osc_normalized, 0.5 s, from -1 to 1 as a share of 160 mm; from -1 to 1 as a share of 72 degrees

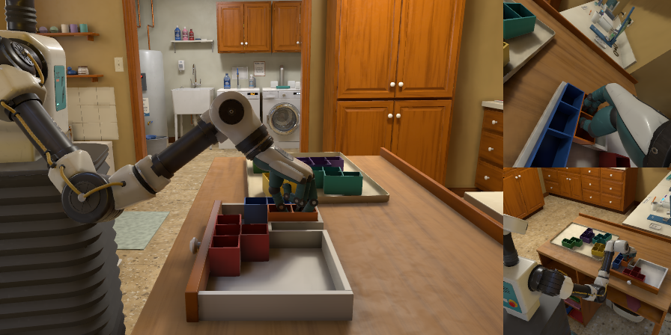R 585 -401 42, 3 -2 -100, 96 -29 4, 6, tips 16 34 124, 27 54 125, 6 56 125, -9 40 59, -21 39 54. Base. Camera 396 -1081 314, 16 96 -25, 99 -16 -1

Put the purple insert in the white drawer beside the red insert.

[-0.003, -0.003, 0.065, 0.000, 0.000, 0.000, 0.63, -0.004, 0.001, 0.000, -0.017, 0.023, 0.000, 0.001, 0.011, -0.001, 0.000, -0.005, 0.018, -0.001, 0.002, 0.016, 0.000, 0.000, 0.000]
